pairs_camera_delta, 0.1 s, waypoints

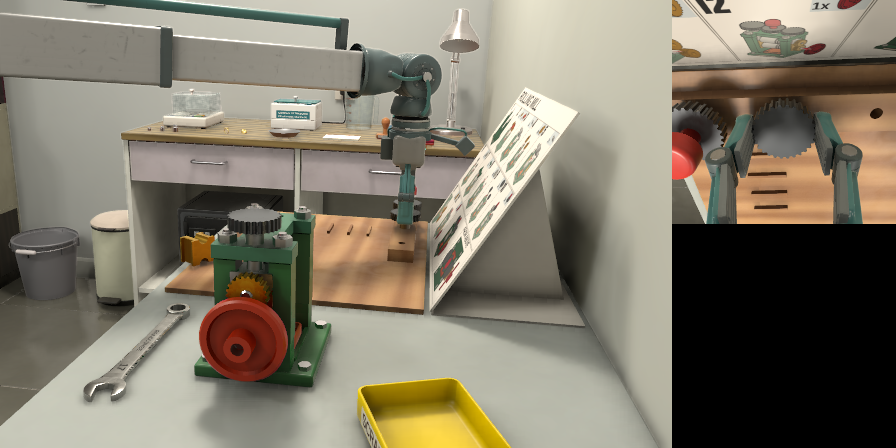R 120 -20 1079, -2 96 28, -14 27 -95, 48. Base. Camera 336, 3 -96 -28

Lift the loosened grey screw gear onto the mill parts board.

position x=+0 y=+1 z=+0 grip=+11 | base forward=+0 left=+0 turn_left=+0.0
